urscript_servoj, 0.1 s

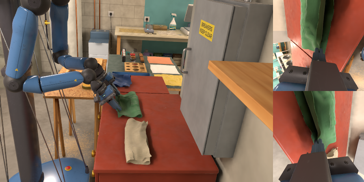R joints -11 -25 124 -9 -58 -76, 428 -179 943, 67 -1 -74, 74 0 67, 2. L joints -47 -12 114 -31 -73 -42, 420 10 943, 67 0 -74, -74 1 -67, 3. Torso joints 776. Base. Camera 418 -1292 1530, 8 91 -40, 100 -6 6
servoj([-0.1936, -0.4283, 2.1601, -0.1646, -1.0162, -1.3345]) # right
rq_move(249) # right
servoj([-0.8216, -0.2086, 1.9945, -0.5349, -1.2768, -0.7347]) # left
rq_move(248) # left
set_torso([0.776])
set_base([0.000, 0.000, 0.0000])

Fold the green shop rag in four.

servoj([-0.1936, -0.4278, 2.1622, -0.1644, -1.0188, -1.3349]) # right
rq_move(222) # right
servoj([-0.8212, -0.2082, 1.9965, -0.5342, -1.2787, -0.7364]) # left
rq_move(220) # left
